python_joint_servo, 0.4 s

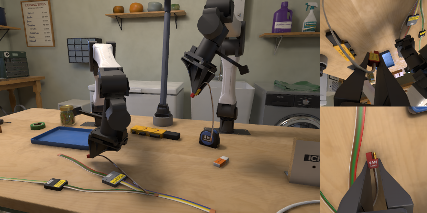R joints 30 40 74 74 100 -52, 420 -166 32, -3 -22 -98, -99 13 0, 16. L joints 21 3 77 89 64 -107, 353 151 232, 1 -47 -88, 76 -57 31, 17. Camera 985 130 333, -96 -14 -24, -15 99 0
right.servo_j([0.521, 0.697, 1.295, 1.287, 1.743, -0.907])
right.gripper.move(0.016)
left.servo_j([0.361, 0.058, 1.337, 1.550, 1.123, -1.867])
left.gripper.move(0.017)

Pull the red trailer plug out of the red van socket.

right.servo_j([0.509, 0.688, 1.373, 1.223, 1.743, -0.919])
right.gripper.move(0.006)
left.gripper.move(0.007)
